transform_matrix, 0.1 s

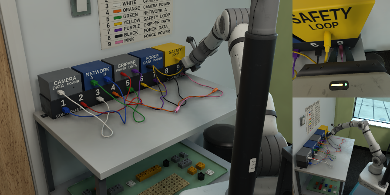R 816 -83 39, 67 27 -70, 38 -93 0, 22. Camera -542 491 574, 87 -26 -42, -29 -96 -2
matrix: 0.642 0.380 0.666 0.816 0.266 -0.925 0.271 -0.083 0.719 0.003 -0.695 0.039; gripper: 0.022

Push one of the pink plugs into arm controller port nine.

matrix: 0.638 0.379 0.670 0.806 0.265 -0.925 0.272 -0.088 0.723 0.004 -0.691 0.040
